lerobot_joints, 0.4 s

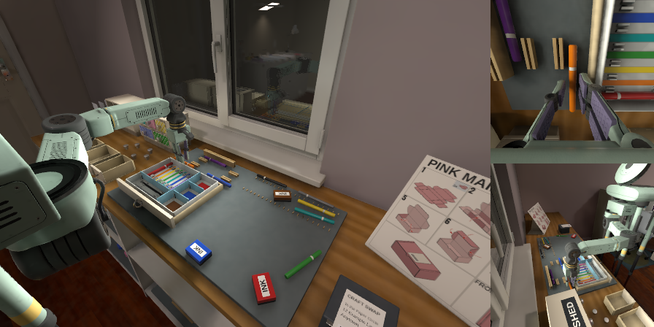R joints -74 96 93 78 83 88 87, 721 346 47, 0 0 -100, -100 1 0, 24. Torso joints 584. Base. Camera 207 -396 563, 67 51 -54, 61 -79 0
{"j1.pos": -74.0, "j2.pos": 96.1, "j3.pos": 93.0, "j4.pos": 78.0, "j5.pos": 83.4, "j6.pos": 88.1, "j7.pos": 86.8, "grip.pos": 20, "t1.pos": 583.8, "forward.pos": 0.0, "left.pos": 0.0, "turn_left.pos": 0.0}

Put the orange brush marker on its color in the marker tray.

{"j1.pos": -74.0, "j2.pos": 95.3, "j3.pos": 93.7, "j4.pos": 78.1, "j5.pos": 84.1, "j6.pos": 87.2, "j7.pos": 86.7, "grip.pos": 20, "t1.pos": 583.8, "forward.pos": -0.1, "left.pos": 0.0, "turn_left.pos": 0.0}
